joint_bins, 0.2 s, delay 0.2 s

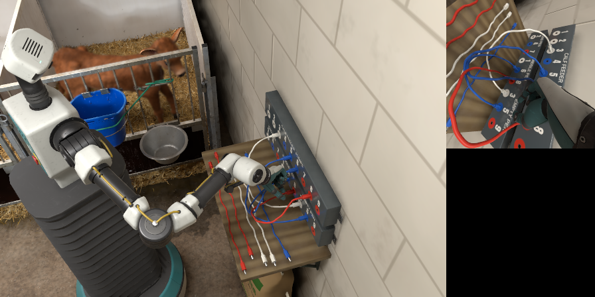R joints 3 72 99 62 -57 -50, 476 -580 206, 29 -57 -77, 69 68 -25, 11, tips 15 28 124, 15 65 126, 7 43 74, -10 40 66, -21 39 59. Torso joints 427. Base. Camera -161 -1123 1350, 40 54 -74, 76 -64 -5

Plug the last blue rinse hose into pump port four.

137 122 132 104 105 151 28 128 128 128 128 128 128 128 128 128 128 128 128 128 128 128 128 128 128 128
